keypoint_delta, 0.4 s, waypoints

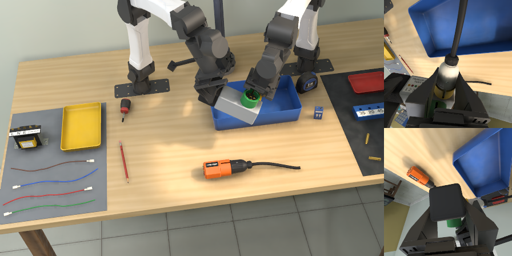R 0 1049 1057, 41 89 -17, 31 4 95, 56. L 135 1085 1097, -38 92 -7, 88 33 -35, 41. Camera 1250, -4 75 66, 100 6 0

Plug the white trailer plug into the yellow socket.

R496495504491502484503502520 L500502500491497503509504496
